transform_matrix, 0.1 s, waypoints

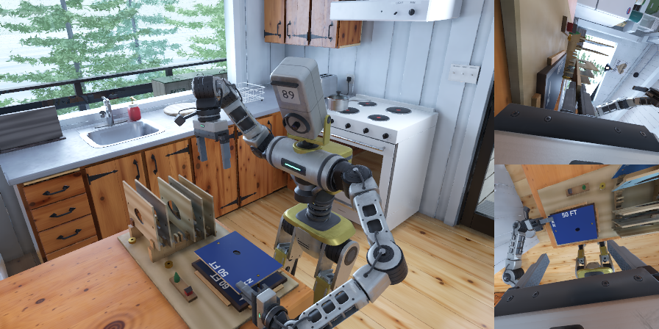R 426 -12 392, 3 14 -99, 0 -99 -14, 110. L 482 161 69, 1 -100 0, 1 0 100, 6. Base. Camera 927 770 802, -56 -71 -42, -77 63 -3
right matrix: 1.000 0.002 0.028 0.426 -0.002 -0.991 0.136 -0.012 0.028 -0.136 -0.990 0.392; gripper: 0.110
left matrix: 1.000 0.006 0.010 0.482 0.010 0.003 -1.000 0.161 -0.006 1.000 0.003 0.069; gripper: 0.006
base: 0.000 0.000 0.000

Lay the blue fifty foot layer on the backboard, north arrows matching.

right matrix: 1.000 0.000 0.027 0.426 -0.003 -0.992 0.126 -0.013 0.027 -0.126 -0.992 0.393
left matrix: 0.997 -0.076 0.010 0.482 0.009 -0.008 -1.000 0.161 0.076 0.997 -0.007 0.065; gripper: 0.000
